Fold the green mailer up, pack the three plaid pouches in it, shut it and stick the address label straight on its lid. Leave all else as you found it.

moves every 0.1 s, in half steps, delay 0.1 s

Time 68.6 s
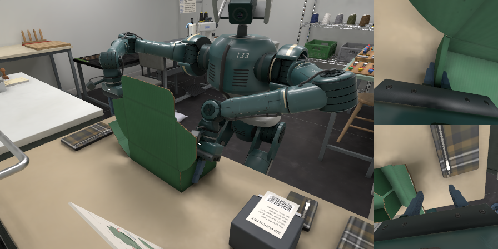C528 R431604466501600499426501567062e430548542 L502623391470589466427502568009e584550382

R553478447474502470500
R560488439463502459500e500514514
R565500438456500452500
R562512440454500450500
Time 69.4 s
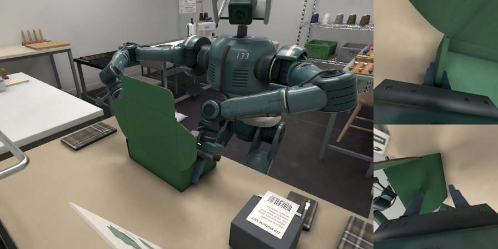C528 R457604443553570452448572547063e429560545 L502623391470589466427502568009e584550382

R541504453497506506500e493490461
R525498461509510525500e496460453
R510500469519512541500e499442447
R499506476524514550500e504434436
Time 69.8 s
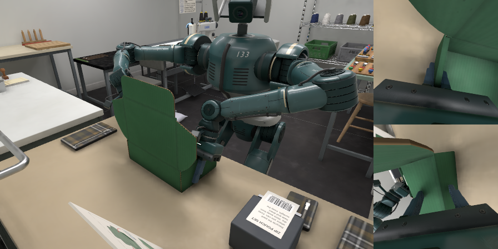C528 R464604434544574449444566549063e428558537 L502623391470589466427502568009e584550382

R493512479525514554500e512432427
R488516480523510555500e519434418
R486524482521508555500
R484532482517508555500
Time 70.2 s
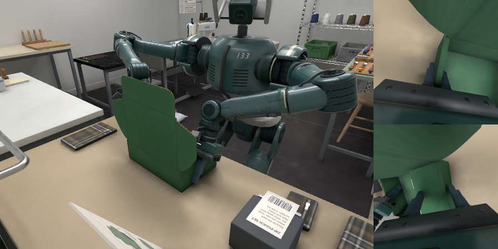C528 R463607430506592461429531563063e430544522 L502623391470589466427502568009e584550382

R484540482512506550500
R486544486507502541500
R487542488504502533500
R493528493502500516500
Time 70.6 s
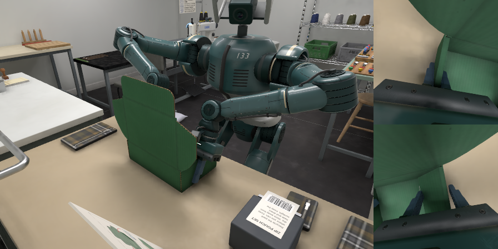C528 R461614427472590467426501567063e436539505 L502623391470589466427502568009e584550382

hold
R496504499500500500500
hold
R498504498
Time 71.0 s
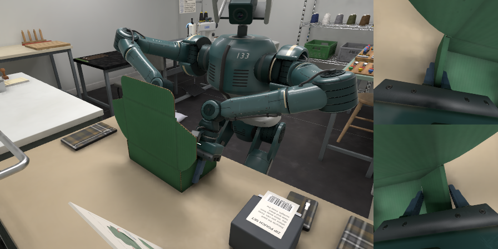C528 R460616427468589467426498567063e438539502 L502623391470589466427502568009e584550382

R498504500502500500460
R489504505504500503460
R482506512505500505460
R480508514503500504467
